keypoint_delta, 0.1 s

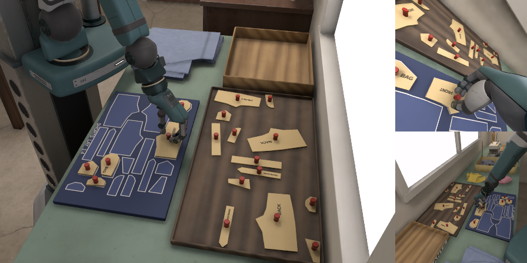R -77 703 764, -22 97 5, 83 21 -52, 19, tips 15 29 125, 24 63 125, 6 64 125. Base. Camera 738, 0 67 74, 100 0 0

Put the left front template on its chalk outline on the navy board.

R500498500t500501500i500501500m500500500 B500500500
